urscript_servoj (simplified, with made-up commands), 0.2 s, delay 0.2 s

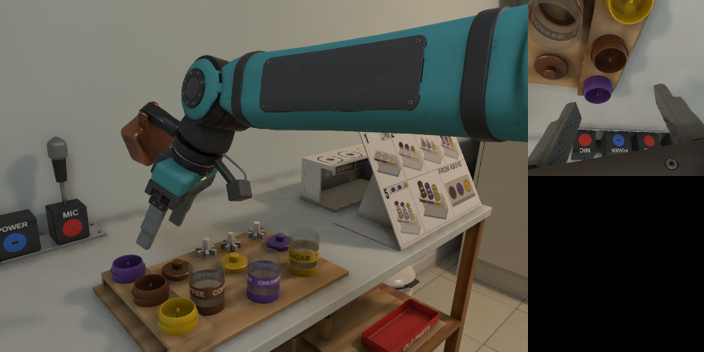R joints 14 -19 117 14 59 -33, 545 -68 985, 43 12 -90, -25 97 1, 74. Camera 114 316 1249, 52 -79 -31, -83 -56 2
servoj([0.2375, -0.3320, 2.0407, 0.2511, 1.0351, -0.5726])
rq_move(83)

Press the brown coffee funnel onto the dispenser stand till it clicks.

servoj([0.2947, -0.3512, 2.1738, 0.3923, 0.8807, -0.7724])
